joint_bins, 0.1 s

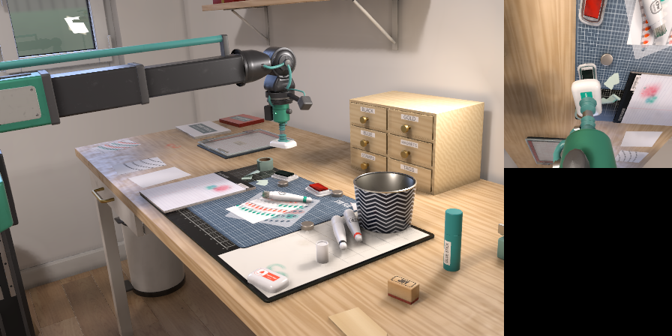R joints -86 91 156 202 0 -91 68, 102 837 99, 0 0 -100, 32 -95 0, 0. Torso joints 539. Camera 1117 198 415, -84 45 -30, 50 87 -8

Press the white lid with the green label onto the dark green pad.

128 128 128 128 128 128 128 0 128
